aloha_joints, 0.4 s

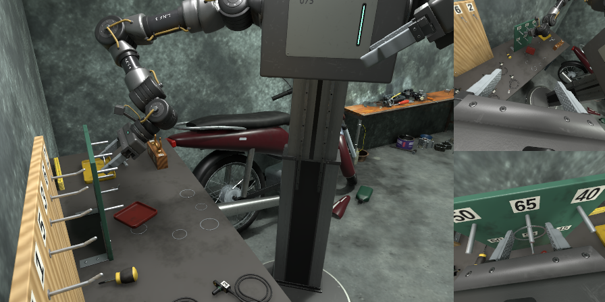R joints 32 79 -84 125 1 -89 -59, 367 -567 230, 44 -68 -59, -78 -61 12, 64. L joints 93 37 -67 105 -64 34 -107, 480 66 567, -19 -76 -62, -97 23 2, 110. Torso joints 937. Camera 1087 -33 652, -88 -22 -42, -24 97 0
[1.620, 0.642, -1.171, 1.824, -1.124, 0.601, -1.871, 1.00, 0.551, 1.380, -1.460, 2.183, 0.013, -1.552, -1.022, 0.59, 0.937]

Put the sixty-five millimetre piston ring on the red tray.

[1.620, 0.643, -1.170, 1.824, -1.124, 0.601, -1.871, 1.00, 0.551, 1.384, -1.461, 2.244, -0.010, -1.610, -0.999, 0.56, 0.937]
